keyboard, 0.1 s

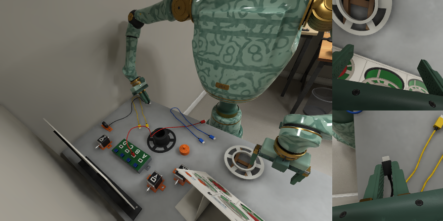R -207 633 781, 37 85 -38, -51 -15 -85, 15. L 285 547 241, 0 100 0, 80 0 -60, 110. Base. Camera 697, -9 68 72, 99 13 0

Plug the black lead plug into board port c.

R> a10 r9 s20 k3 q3 j5 x15
